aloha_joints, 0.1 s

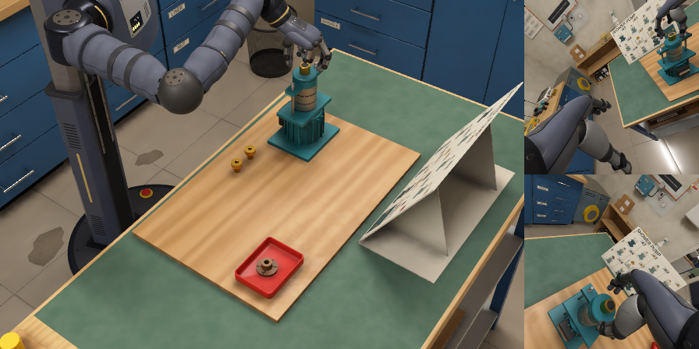R joints 88 24 -74 102 56 -92 68, 563 -26 247, 0 0 -100, 100 8 0, 59, tips 15 9 124, 24 82 126, 6 83 126, -10 43 55, -22 42 51. L joints 87 88 -50 130 93 -87 34, 392 328 331, 0 0 -100, -99 17 0, 96, tips 15 12 123, 21 -106 124, 4 -106 125, -13 -107 122, -28 -104 102. Torso joints 727. Base. Camera 908 -1399 1261, -23 68 -70, 96 29 -3
[1.517, 1.527, -0.880, 2.276, 1.626, -1.522, 0.599, 1.00, 0.015, 0.012, 0.123, 0.021, -0.106, 0.124, 0.004, -0.106, 0.125, -0.013, -0.107, 0.122, -0.028, -0.104, 0.102, 1.536, 0.415, -1.297, 1.784, 0.977, -1.609, 1.189, 0.61, 0.015, 0.009, 0.124, 0.024, 0.082, 0.126, 0.006, 0.083, 0.126, -0.010, 0.043, 0.055, -0.022, 0.042, 0.051, 0.727, 0.000, 0.000, 0.000]

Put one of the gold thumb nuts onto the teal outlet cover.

[1.523, 1.521, -0.875, 2.273, 1.630, -1.533, 0.601, 1.00, 0.015, 0.012, 0.123, 0.021, -0.106, 0.124, 0.004, -0.106, 0.125, -0.013, -0.107, 0.122, -0.028, -0.104, 0.102, 1.595, 0.456, -1.264, 1.812, 1.061, -1.622, 1.136, 0.57, 0.015, 0.015, 0.124, 0.023, 0.077, 0.126, 0.006, 0.078, 0.126, -0.010, 0.040, 0.066, -0.021, 0.039, 0.060, 0.724, 0.000, 0.000, 0.000]
